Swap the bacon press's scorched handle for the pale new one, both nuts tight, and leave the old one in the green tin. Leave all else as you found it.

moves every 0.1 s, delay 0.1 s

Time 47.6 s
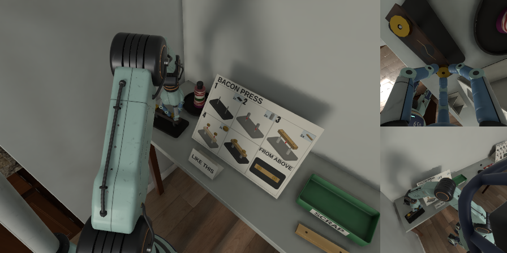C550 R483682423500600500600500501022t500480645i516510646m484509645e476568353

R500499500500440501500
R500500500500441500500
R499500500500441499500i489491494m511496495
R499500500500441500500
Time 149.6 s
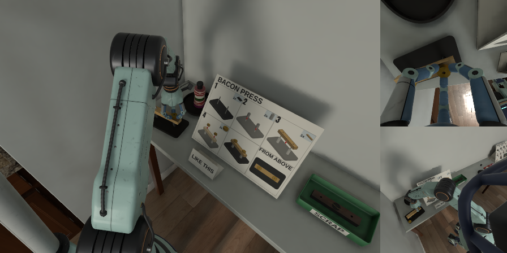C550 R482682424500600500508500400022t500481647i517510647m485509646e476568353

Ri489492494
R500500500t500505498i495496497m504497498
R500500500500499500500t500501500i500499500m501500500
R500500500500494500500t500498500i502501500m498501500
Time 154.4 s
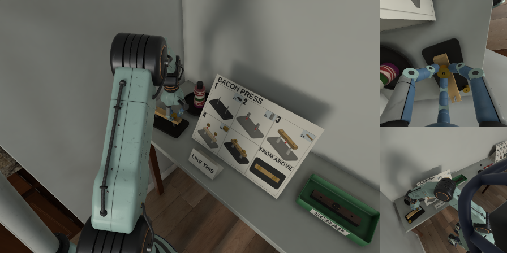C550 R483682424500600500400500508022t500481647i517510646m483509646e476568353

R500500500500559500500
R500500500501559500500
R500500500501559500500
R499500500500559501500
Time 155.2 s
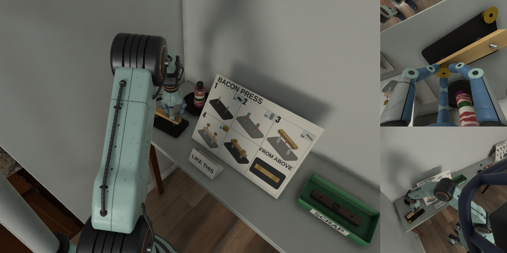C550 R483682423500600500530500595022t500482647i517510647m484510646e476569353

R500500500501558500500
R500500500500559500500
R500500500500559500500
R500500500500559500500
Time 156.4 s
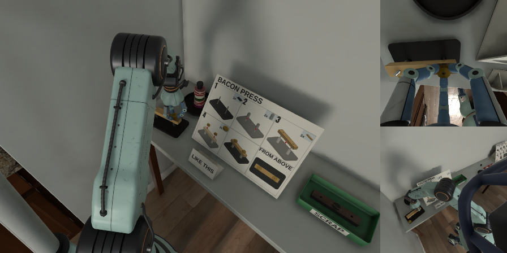C550 R483682424500600500519500402022t500482647i517510647m484510646e476568353

hold
R500500500500502500500t500510495i488492494m509492495
Rt500509496i490493495m507494496
hold
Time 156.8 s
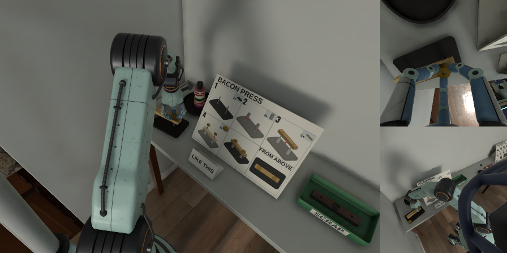C550 R483682424500600500508500400022t500482647i517510647m484509646e476569353

Rt500507497i493495496m505495497
R500500500500499500500t500502499i497498499m502498499
R500500500500497500500t500499500i501500500m499500500
R500500500500491500500t500497500i503501500m498501500
R500500500500482500500t500495500i504502500m496502500
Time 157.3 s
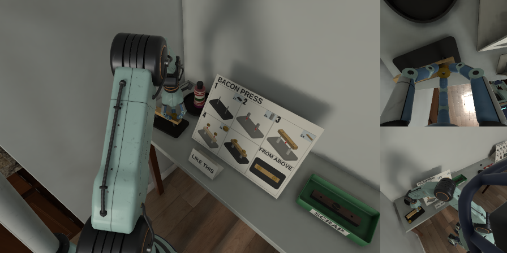C550 R483682424500600500515500401026t500479647i519511647m482510646e476568353

R500500500500465500500t500494500i505503500m495504500
R500500500500449500500t500496500i503502500m496503500
R500500500500443500500i501501500m498501500
R500500500500442500500
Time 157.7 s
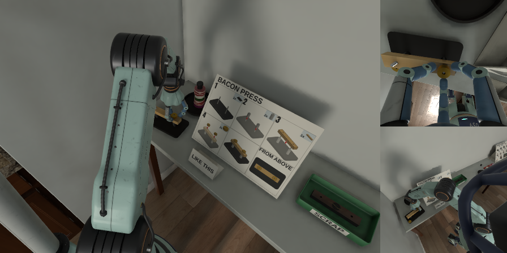C550 R483682424500600500574501432036t500474647i522513647m477513646e476569353

R500500500500441500500
R500500500500441499500
R500500500500441499500
R500500500500443500500
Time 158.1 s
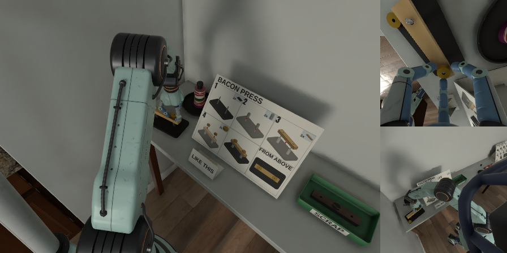C550 R483682424500600500600500505036t500474647i522513647m477513646e476568353

R500500500499442500500
R500500500499442500500
R500500500500441500500
R500500500500441500500
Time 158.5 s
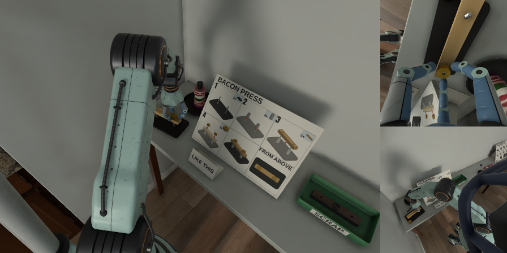C550 R483682424500600500560500580036t500474647i522513647m477513646e476569353

R500500500500442500500
R500500500500441500500
R500500500500441500500
R500500500499442500500
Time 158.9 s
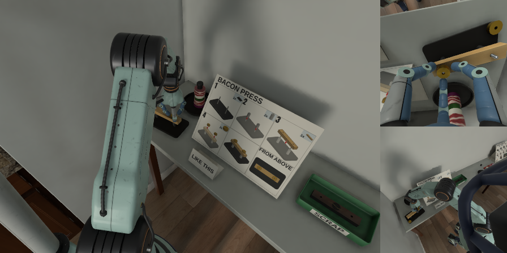C550 R483682424500600501465499594036t500474647i522513647m477513646e476568353

R500500500499442500500
R500500500500441500500
R500500500501441500500
R500500500500441500500
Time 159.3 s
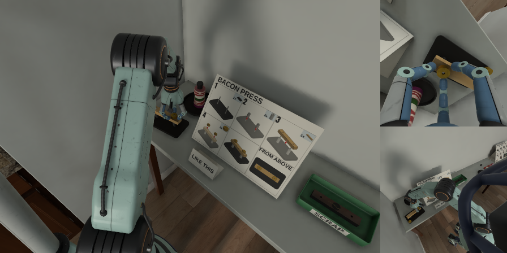C550 R483682424500600500409500542036t500474647i522513647m477513646e476569353

R500500500500442499500
R500500500500441499500
R500500500500442500500
R500500500500442500500
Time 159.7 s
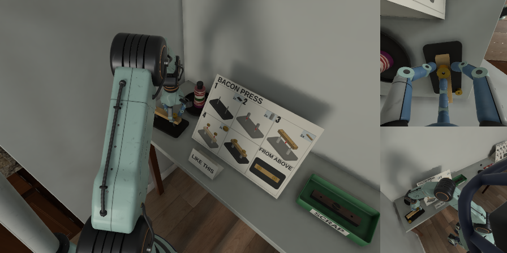C550 R483682424500600500415500447036t500474647i522513647m477513646e476569353

R500500500500441500500
R500500500500445500500
R500500500500466500500
R500500500500488500500
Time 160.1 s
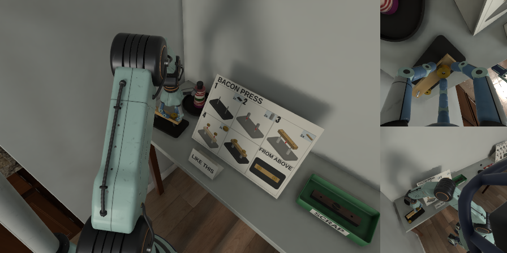C550 R483682424500600500470500405036t500474647i522513647m477513646e476569353

hold
hold
Rt500506500i495497500m509495500
R500500500500501500500
Rt500506500i495497500m504498500
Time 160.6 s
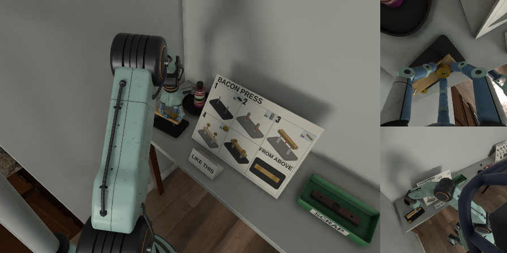C550 R483682424500600500474500403030t500477647i520512647m481511647e476569353

R500500500500502500500t500506500i495497500
R500500500500508500500t500503499i497498499m504498499
R500500500500516500500t500506497i493496496m509495496
R500500500500534500500t500508495i490494494m513492494
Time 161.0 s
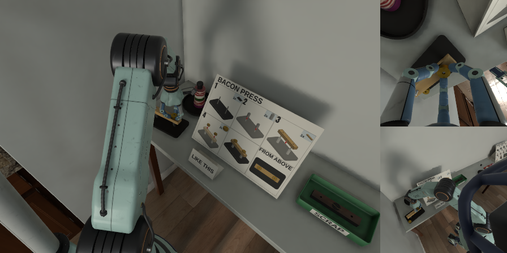C550 R483682424500600500465500406024t500480648i518510647m483510647e476569353

R500500500500550500500i489495495
R500500500500557500500t500509496i489496495
R500499500500559500500t500510496i487495494m512492494
R500499499500559500500t500511496i486495494m513491493
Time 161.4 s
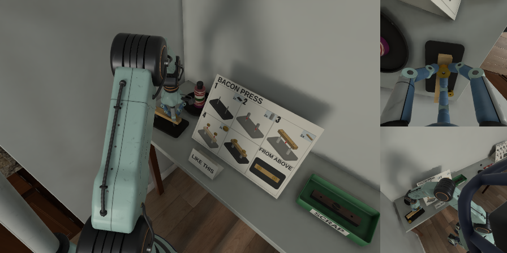C550 R483682424500600500411500454022t500481646i517509646m484509647e476569353

R500500499500559500500t500511495i485494493m514491492
R500499499500559500500
R500499499500558500500
R500500500500558500500i486494493
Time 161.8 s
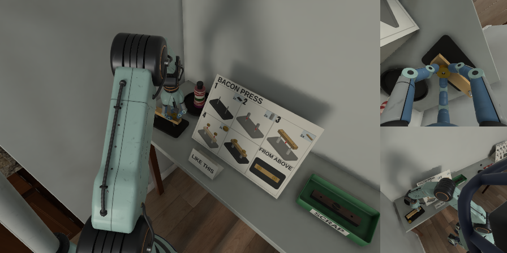C550 R483682424500600500414500551022t500481646i517509646m483509647e476569353

R500499500500559500500
R500499499500560500500
R499499500500558500500
R499499500500559500500
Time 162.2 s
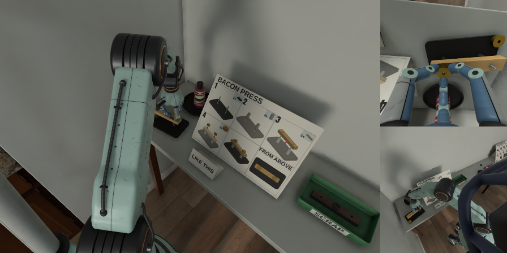C550 R483683424500600500486500599022t500481646i517509646m483509647e476569354

R500499500501558500500
R500499500501559500500
R499499500500559501500
R499499500500559501500
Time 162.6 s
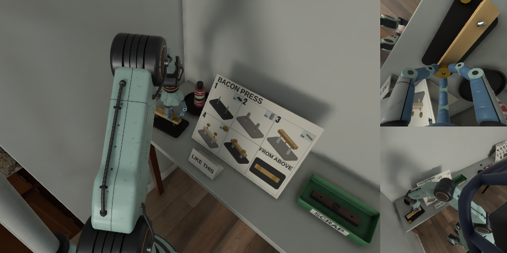C550 R483683424500600500559500580022t500481646i517510646m483509647e476569353

R500499500500558500500
R500499500500558500500
R499500500501559500500
R500499500501558500500
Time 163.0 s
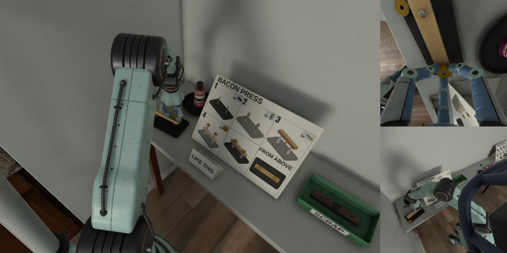C550 R483683424500600500600500494022t500481646i517510646m483509647e476569353

R500499500500559500500
R500499500500559500500t500510496i485495493m515491492
R500499500500559500500
R500499500500558500500
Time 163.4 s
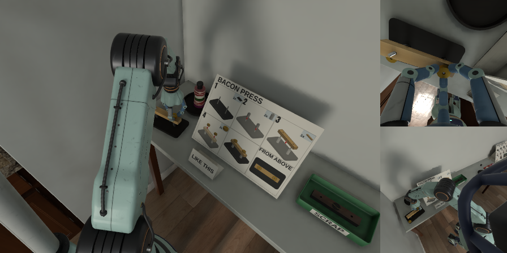C550 R483683424500600500566500425022t500481646i516510646m483509647e476569353

R500500500500555500500
R500500500500534500500
R500499500500512500500
Rt500509496i488496494m513492493
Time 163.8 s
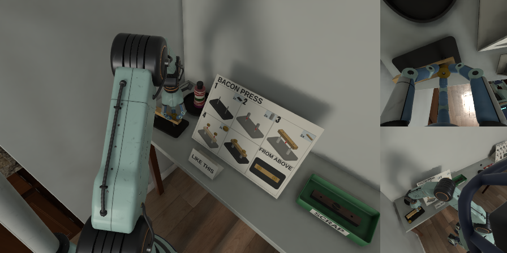C550 R483683424500600500509500400022t500481646i516510646m483509647e476569354

Rt500507497i490497495m511494495
hold
hold
Rm512493494
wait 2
R500499500500499500500t500503499i495498498m506496498
R500499500500497500500t500501500i499500500m501500500
R500499500500491500500t500498500i502501500m498501500
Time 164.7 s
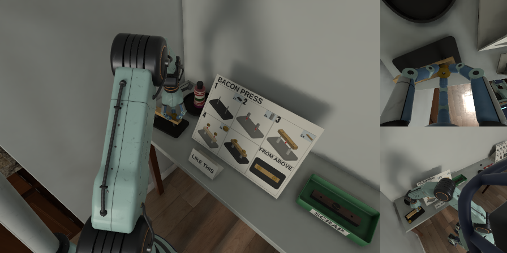C550 R483683424500600500510500400023t500481647i517511646m483509647e476569354

R500499500500482500500t500496500i504502500m497502500
R500499499500467500500t500495499m496502499
R500500499500452500500
R500500500500445500500t500498500m497502500
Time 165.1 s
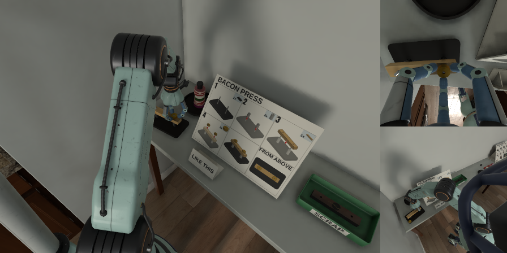C550 R483682423500600500556500417032t500476646i521513647m479511647e476569353

R500500500500445500500i501500500m499501500
R500500500500445500500
R500500500500444500500
R500500500500443500500
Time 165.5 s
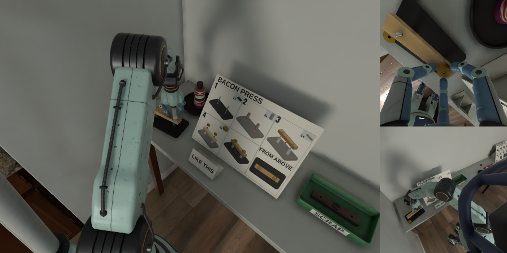C550 R483682423500600500599500487034t500475647i521513647m478512647e476569353

R500500500500444500500
R500500500500444500500
R500500500500444500500
R500500500500444500500
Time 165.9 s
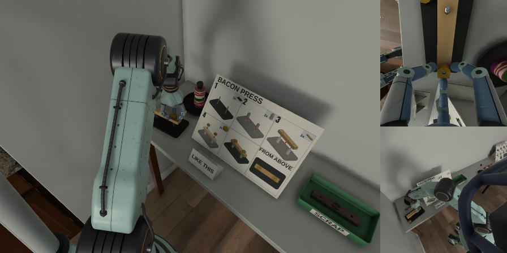C550 R483682423500600500575500566034t500475647i522513647m478512647e476568353

R500500500500443500500
R500500500500444500500
R500500500500444500500
R500500500499443500500
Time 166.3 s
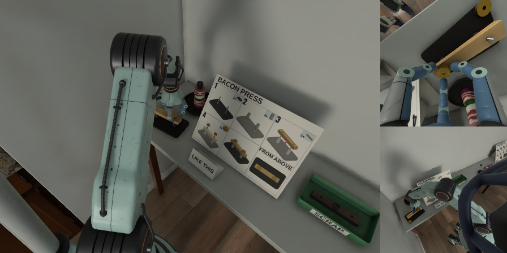C550 R483682424500600501500499600034t500475647i522513647m478512647e476568353

R500500500499444499500
R500501500500444500500
R500500500500444500500
R501500500500444500500
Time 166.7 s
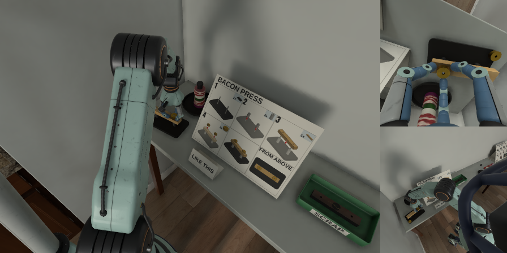C550 R483682423500600500432500574034t500475647i522513647m478512647e476569353

R500500500500444500500
R500500500500445500500
R500500500500447500500
R500500500500467500500
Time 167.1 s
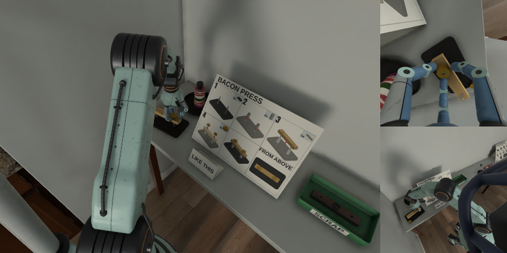C550 R483682423500600500400500498034t500475647i522513647m478512647e476569353

R500500500500489500500
hold
hold
Rt500506500i495497500m505497500
R500500500500501500500t500503499i496498499m504498499
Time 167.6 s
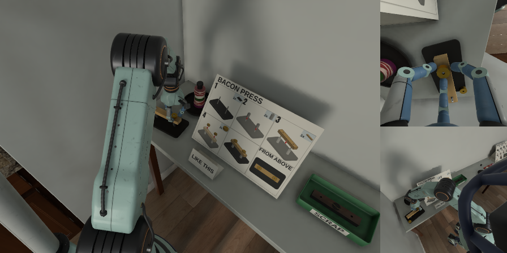C550 R483682423500600500402500479034t500475647i522512647m478512647e476569353

R500500500500502500500t500514494i483490491m517490491
R500500500500502500500t500505500i496498500m504498500
R500500500500506500500t500503499i496497498m505497498
R500499500500513500500t500515493i481489489m520489489
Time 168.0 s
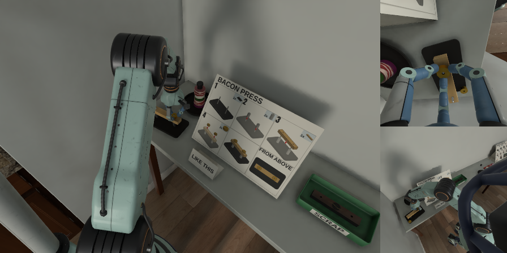C550 R483682423500600500402500482024t500480646i517510646m483510646e476569353

R500500500500530500500t500526483i467481474m533481474
R500500500500546500500t500530480i464480469m536479469
R500499500500554500500t500529481i464480470m534479470
R500499499500555500500t500528482m533479471
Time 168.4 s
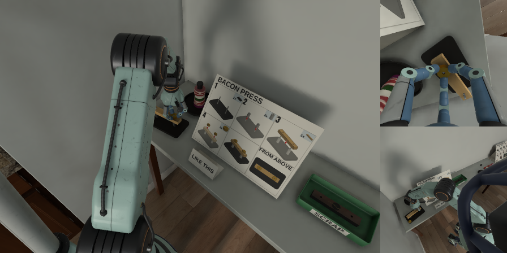C550 R483683424500600500403500524020t500482645i516510645m485510645e476569353

R499499500500555500500
R499499500500555500500
R500499500500556500500
R500499500500555500500
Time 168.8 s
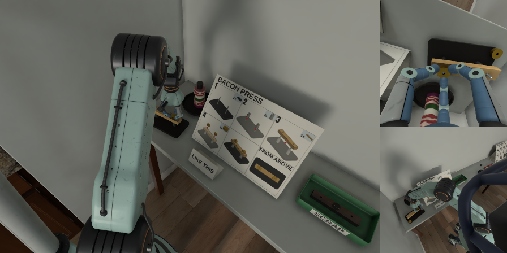C550 R483683424500600500453500588020t500482645i515510645m485509645e476569354

R500499500500554500500
R500499500500555500500
R500499500500555500500
R500499500501554500500i466478471
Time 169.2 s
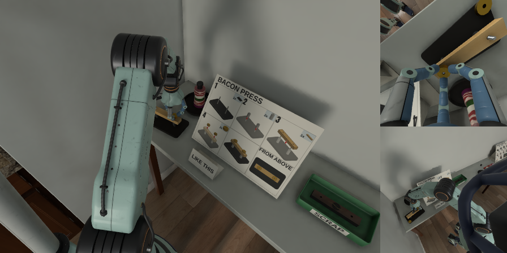C550 R483683424500600500533500594020t500482645i515510645m485509645e476569354

R500499500501547500500
R500499500500539500500
R499499500500532500500
R499499500500527500500
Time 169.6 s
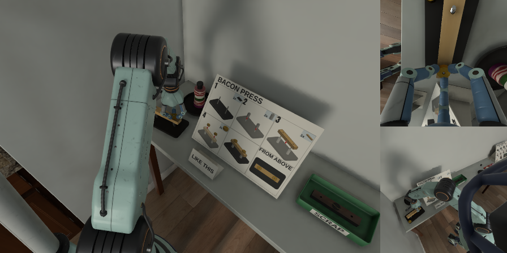C550 R483683423500600500589500545020t500482645i516509645m486510645e476569353

R500499500500522500500
R500499501500517500500i464480470m531477472
R499499501500511500500
R499499501500507500500
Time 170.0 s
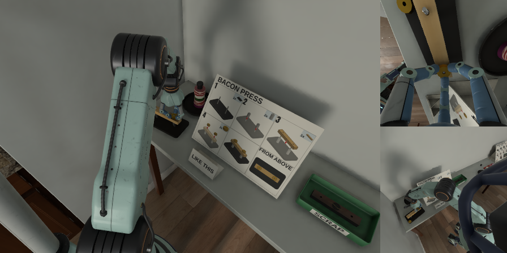C550 R483683423500600500598500518020t500482645i517508645m487511645e476569353

R499499501500505500500i463482470
R500499501500505500500
R500499501500505500500m530476472
R500499501500505500500
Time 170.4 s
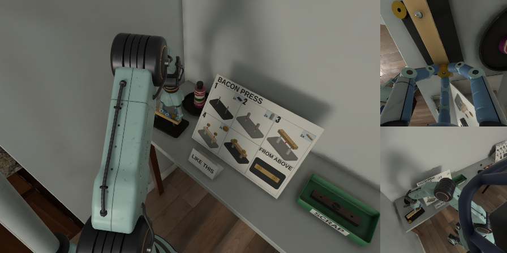C550 R483683423500600500600500509020t500482645i517508645m487511645e476569353

R500499501500505500500i462483470m529474472
R500499500500505500500
R500499500500505500500
R500499500500505500500
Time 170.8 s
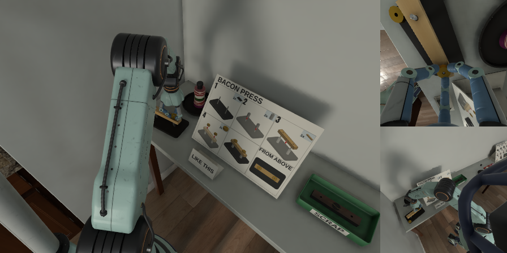C550 R483683423500600500600500502020t500482645i517507645m487512645e476569353

R500499500500505500500t501528482i462485470m528472472
R499499500500506500500
R499499500500510500500t501528482i462487471
R499499499500513500500t501528482m528470471
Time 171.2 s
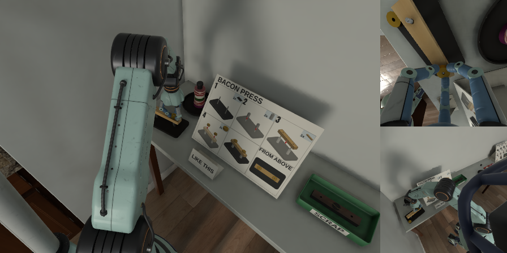C550 R483683424500600500600500492020t500482645i517505645m487512645e476569354

R500499499500511500500
R500499499500507500500t501528482i461489470m527469471
R499499499500505500500
R499499499500506500500t501528482i461490471m526468471
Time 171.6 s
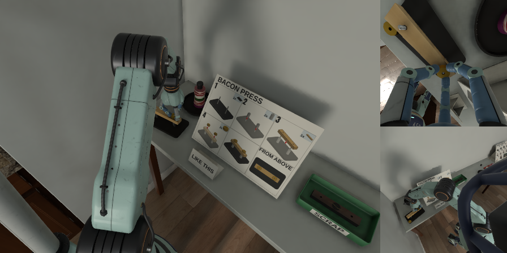C550 R483683424500600500598500479020t500482645i517505645m487513645e476569353

R499499499500506500500
R499499499500505500500t501528482i460491470m526467470
R499499499500505500500
R499499499500506500500
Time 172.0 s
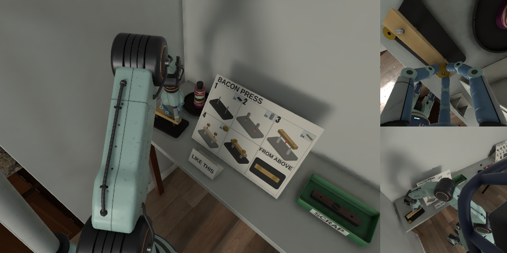C550 R483683424500600500596500471020t500482645i516506645m487512645e476569353

R499499499500506500500t501528482i461491471m526466470
R499499499500505500500t501528482m526466470
R499499499500505500500t501528482i460492471m525465470
R499499499500506500500t501528482
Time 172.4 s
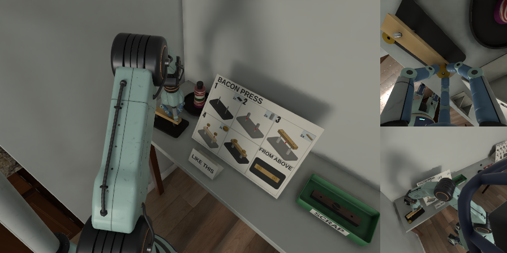C550 R483683424500600500594500465020t500482645i516506645m487512645e476569353

R500500500500498500500t501528482
Rt501529481i462490471
R499500499t501529481i464489472
Rt501529481i467486473
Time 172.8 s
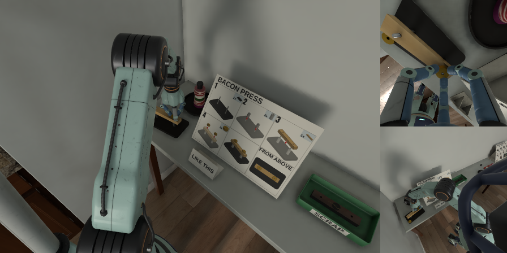C550 R483683424500600501594500466020t500481645i511511644m483509645e476569354

Rt501529481i468485474
R500500500500500500500t501529481
Rt501530481i469485475
hold
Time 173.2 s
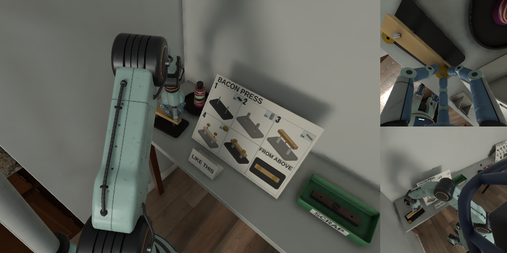C550 R483683424500600500594500466020t500481645i510511644m483509645e476569354

hold
R500500500500500500500t501530481i470485475m530469469
hold
Rt501530481i471484476m530470469
hold
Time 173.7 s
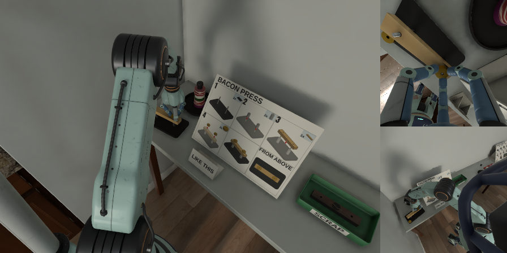C550 R483683424500600500595501467020t500481645i510511644m483508645e477569354

R499500500500500500500t501522488i478488485m527479479
R499500499500494500500t500507497i493497496m507492496
R498500499500487500500t500499500i501501500m499500500
R498500499500487500500t500497500i502502500m497501500
R499498498500491500500t500496500i503501500m497501500
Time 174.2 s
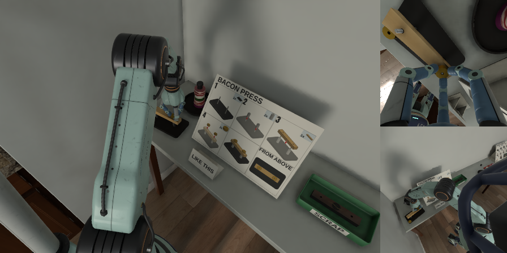C550 R483683424499600500598501479024t500479645i512513645m481510646e476569354

R499490499500495500500
R499482500500496500500t500499500m498501500
R495478502500489499500i504501500m498501500
R489479504500478499500t500499500i506501501m498502500
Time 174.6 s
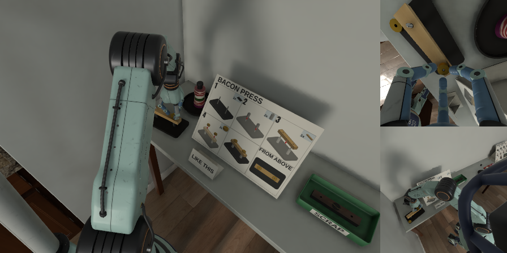C550 R483678424499600500599501487029t500476645i514513645m479510646e476567352

R482487506500463500500t500498501i507500502m498502501
R477496507499451500500i505500502m499502501
R474500508499446500500t500498501i504500501
R474501508500444501500
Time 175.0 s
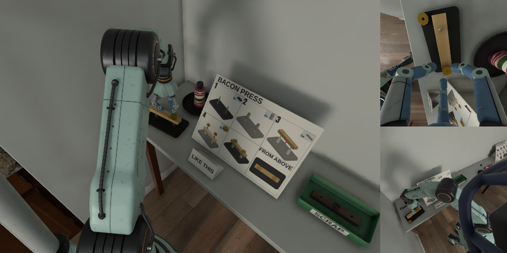C550 R475672426500600500592500539035t500474646i521513646m477512646e472565351

R475502508500444501500
R474502508500443500500
R474503508500443500500
R474502509500444500500
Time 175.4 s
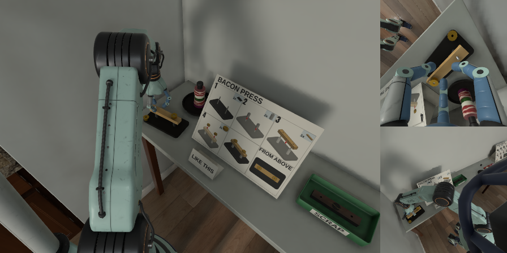C550 R462673430500600500520500598037t500473647i523514646m477513647e466569354

R474503508500443500500
R475505507500444500500
R479511506500447500500
R486517505500455500500
